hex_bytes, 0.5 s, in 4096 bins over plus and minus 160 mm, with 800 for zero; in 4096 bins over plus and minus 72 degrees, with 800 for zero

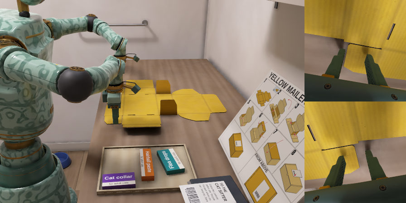R -138 513 1014, 0 100 8, 7 8 -99, 41. L -156 513 1378, 1 100 -8, 6 -8 -99, 41. Base. Camera 542, 0 40 92, 100 -1 0

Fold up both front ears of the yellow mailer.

76B76B8BA7F28077FFA1A77388A8BE800800800A1A800800800
